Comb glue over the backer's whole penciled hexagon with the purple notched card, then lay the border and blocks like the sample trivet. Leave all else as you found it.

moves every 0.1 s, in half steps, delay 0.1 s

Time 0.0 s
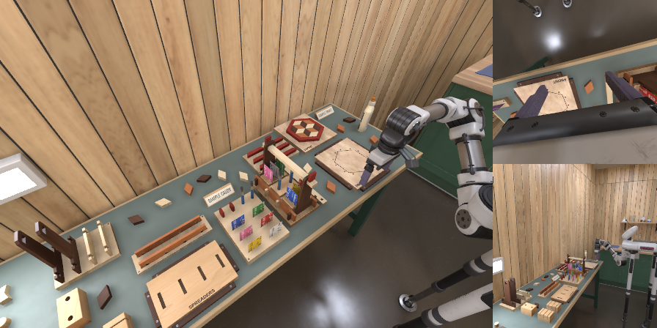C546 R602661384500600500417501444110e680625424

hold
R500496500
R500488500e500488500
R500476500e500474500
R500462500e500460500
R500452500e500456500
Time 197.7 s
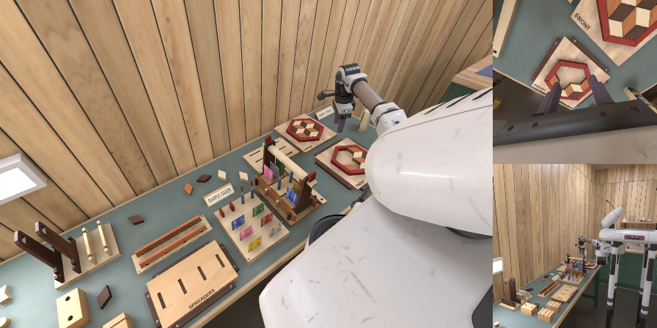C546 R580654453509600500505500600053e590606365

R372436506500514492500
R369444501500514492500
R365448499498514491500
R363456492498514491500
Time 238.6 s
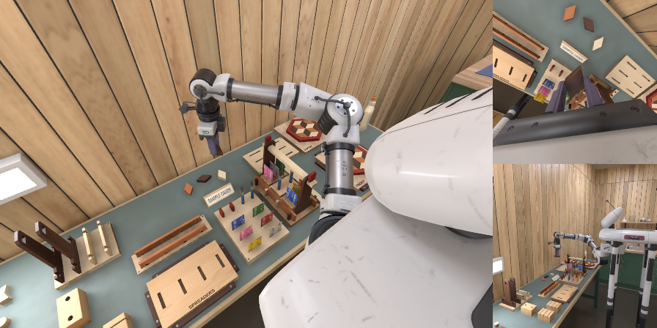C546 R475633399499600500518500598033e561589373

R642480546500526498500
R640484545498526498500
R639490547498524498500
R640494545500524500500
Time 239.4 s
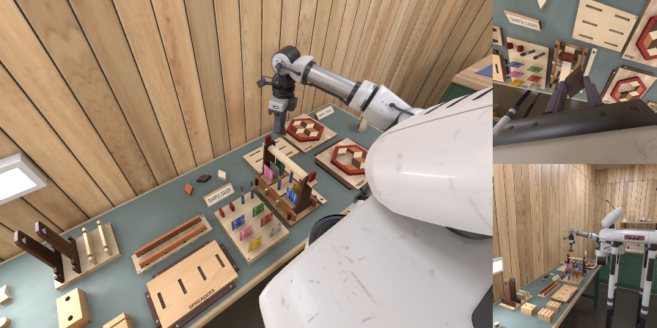C546 R527629417499600500549500587033e594592356

R638526545500522500500
R638532545500522500500
R634544544500522498500
R628554543500522498500
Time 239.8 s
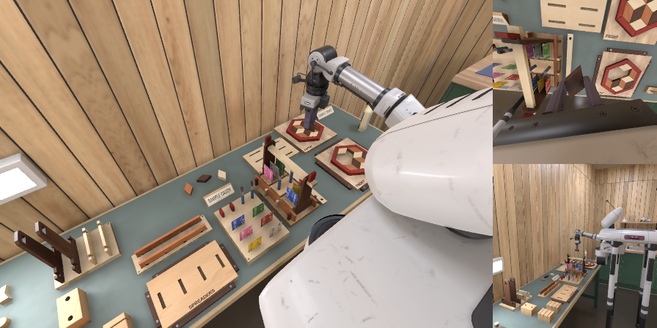C546 R555635426499600500562500579033e602597350

R622568540500520498500
R617580539500520500500
R605594534500518500500
R592608531500516498500
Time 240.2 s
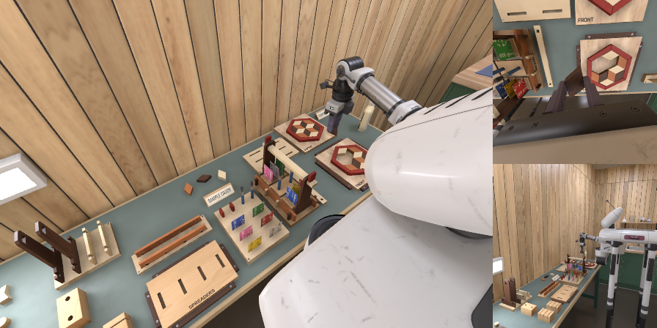C546 R579649434499600499572501569033e606606349

R573622523502516498500
R556630518502514498500
R536626512500512500500
R521610508500508500500
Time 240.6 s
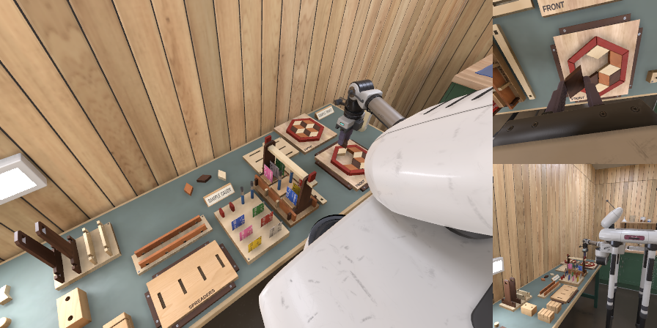C546 R593673439500600500579500561033e609618350

R507582506500506498500
R504554503
R500526500
hold
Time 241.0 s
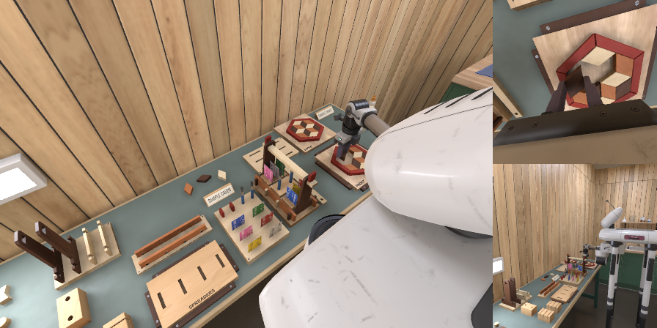C546 R594688440500600500581500558033e609624351

hold
hold
R500502500
R500508500
R500512498
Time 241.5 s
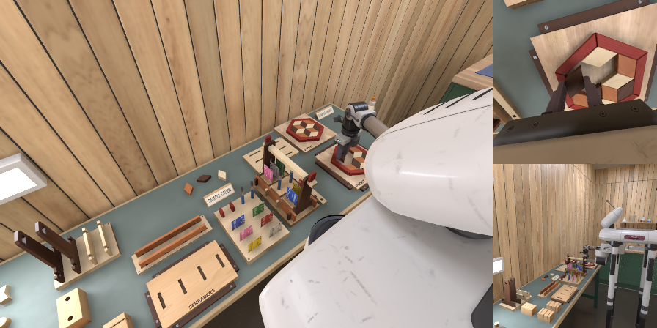C546 R594689440500600500581500558033e609624350

R500512498
R500512498
R500512500
R498512500
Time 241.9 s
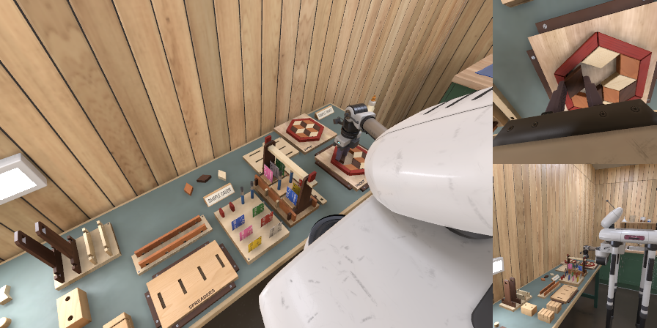C546 R594691440500600500581500558033e609626350

R496512501
R496510499
R500506500500502500510
R502502498500502500506
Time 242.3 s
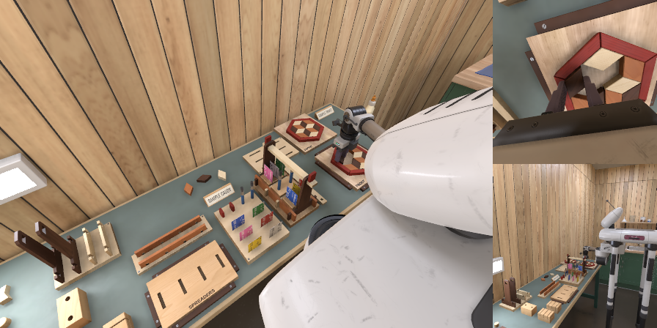C546 R594693440500600500581500558033e609626350

R502500500
hold
hold
hold
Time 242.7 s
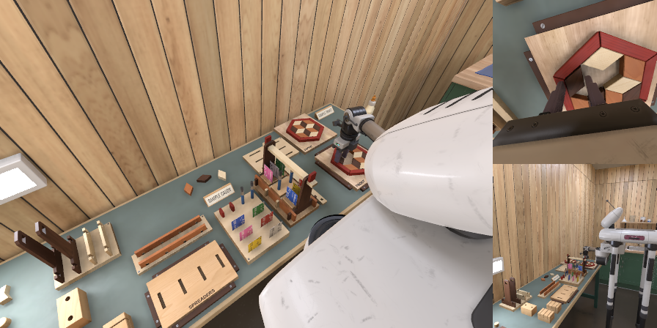C546 R594693440500600500582500558039e609627350

hold
R502498500
R506496501500500500461
hold
hold
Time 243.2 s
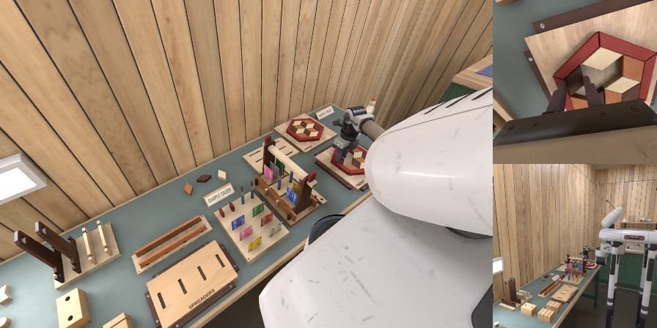C546 R595693440500600500582500558010e609626350

hold
hold
R500504500
R500508500
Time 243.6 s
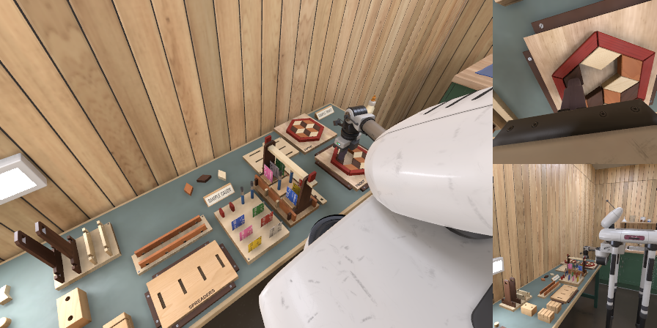C546 R595693440500600500582500558000e609626350

R498510500
R494506499
R490506498
R486506499
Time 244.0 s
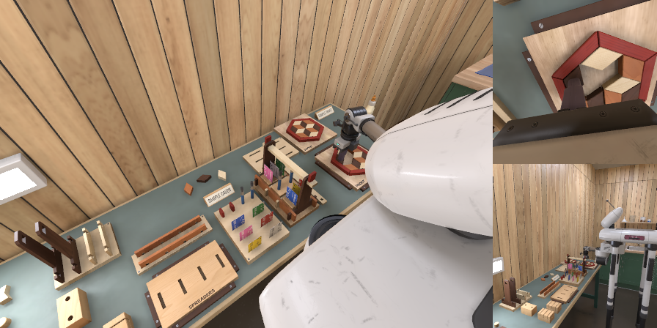C546 R594693440501600500582499558000e609627350

R486506499500498502500
R486506499500498502500
hold
hold
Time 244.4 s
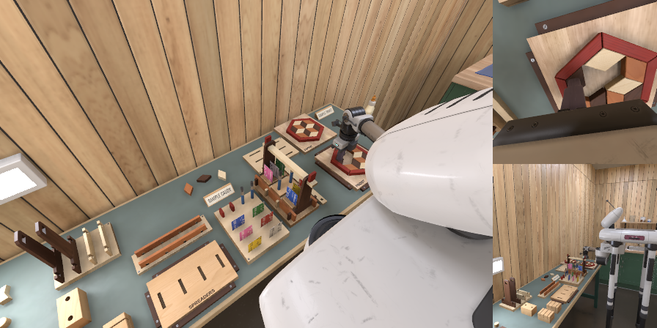C546 R593694440500600500581499558000e609627350

hold
R494490501
R491472504500500502540
R482446517500504500540
R466430526502510500540
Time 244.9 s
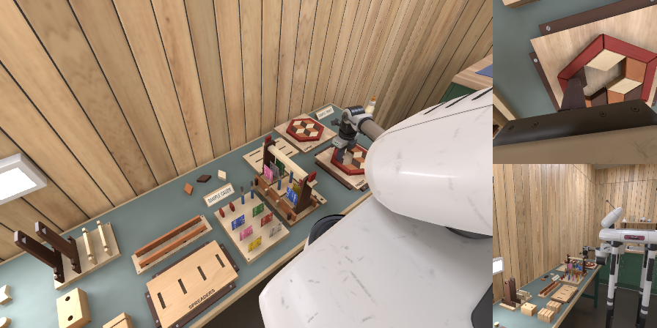C546 R592690440500600500581500558000e608624351

R433420529502516502540
R407420526502520502540
R384426519502524502528
R375438513504526501500
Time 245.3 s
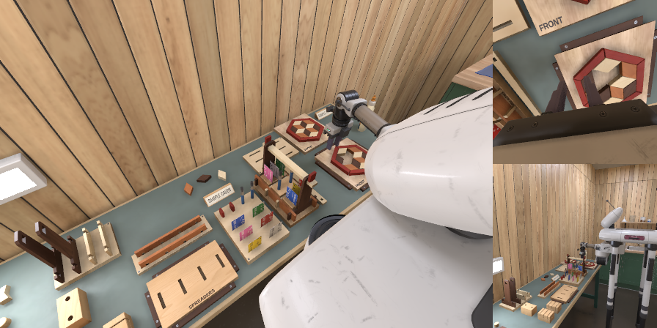C546 R578675445499600501588500548048e601616358

R368450505504528501500
R365458500504530501500
R364466496504532503500
R364470494505534503500
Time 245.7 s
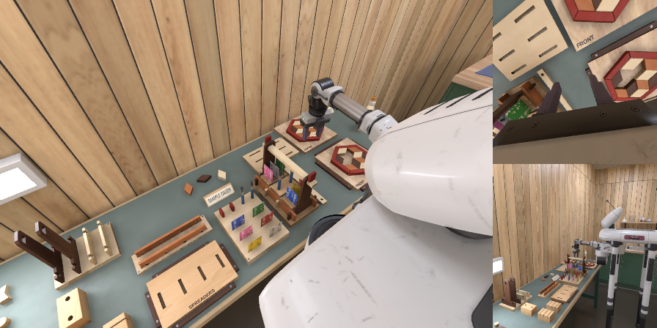C546 R548664446499600505596500527054e593610364

R363474492506536501500
R361478489506536501500
R362482488504536501500
R362486486504536501500
